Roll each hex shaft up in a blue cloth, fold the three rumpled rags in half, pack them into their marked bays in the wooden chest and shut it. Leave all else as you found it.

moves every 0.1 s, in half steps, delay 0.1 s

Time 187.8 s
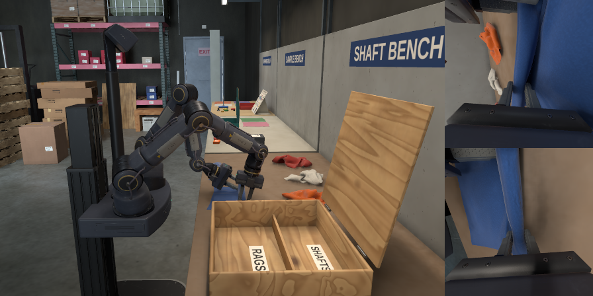C514 R519642591476597500597524501025e476545556 L521637627587550506450586510025e457532636

hold
L498496499498500499519
L498498499
L498498499500500500500
hold
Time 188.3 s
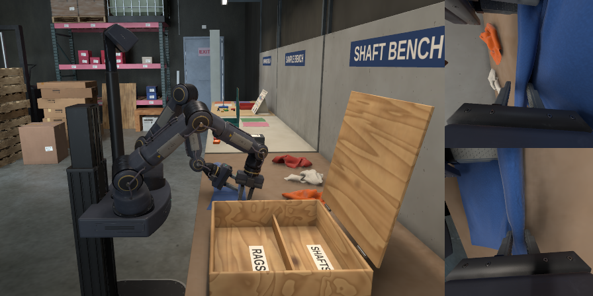C514 R519642591476597500597524499025e476545557 L521637627587550506450586510044e457531636

hold
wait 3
Le518504527
Le528508546
Le533510550
Le528512546
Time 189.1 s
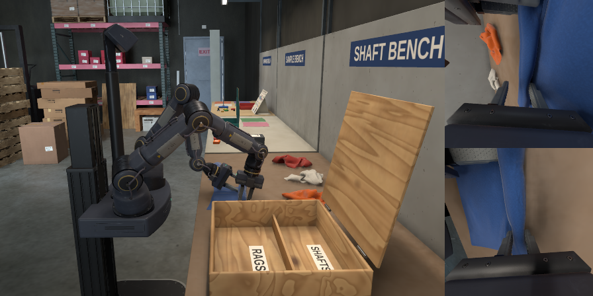C514 R519642591476597500597524499025e476545557 L521637627587550506450586510044e461532643

Re497496514
Re494492524
Re493492526 L499502502
R497498501500498491500 L498502504497500510500
R496498500500498478500 L496504503493498523500
